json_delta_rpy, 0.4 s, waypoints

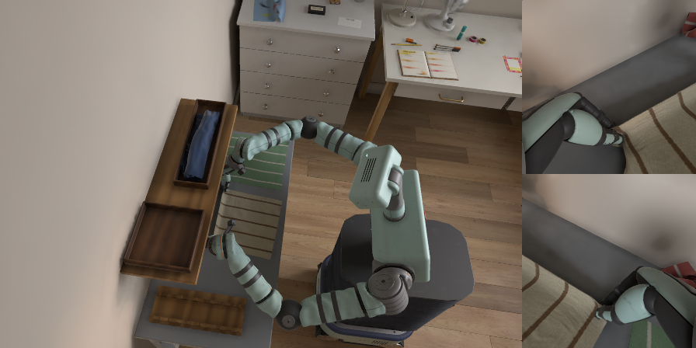R 706 -149 818, -14 40 -90, 99 -2 -16, 0, tips 13 32 105, 14 43 105, 3 39 106. L 712 73 819, -15 -40 -90, -99 2 15, 0, tips 13 -33 106, 18 -41 105, 6 -40 106. Base. Camera 522 623 2111, 3 -55 -83, -99 -11 4

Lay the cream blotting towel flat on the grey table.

{"right": {"position": {"x": 0.5, "y": -0.9, "z": -0.3}, "rotation": {"roll": -0.1, "pitch": -0.1, "yaw": 0.0}, "grip": 0.32, "thumb": {"thumb_x": -0.6, "thumb_y": -12.7, "thumb_z": -0.9}, "index": {"index_x": 3.6, "index_y": 17.9, "index_z": 1.0}, "middle": {"middle_x": 0.3, "middle_y": 19.8, "middle_z": -0.4}}, "left": {"position": {"x": 0.4, "y": 0.7, "z": -0.5}, "rotation": {"roll": -0.1, "pitch": -0.1, "yaw": 0.1}, "grip": 0.32, "thumb": {"thumb_x": -0.9, "thumb_y": 13.2, "thumb_z": -2.2}, "index": {"index_x": -0.2, "index_y": -19.5, "index_z": -0.1}, "middle": {"middle_x": -3.0, "middle_y": -18.0, "middle_z": -1.4}}, "base": {"forward": 0.1, "left": -0.1, "turn_left": 0.0}}
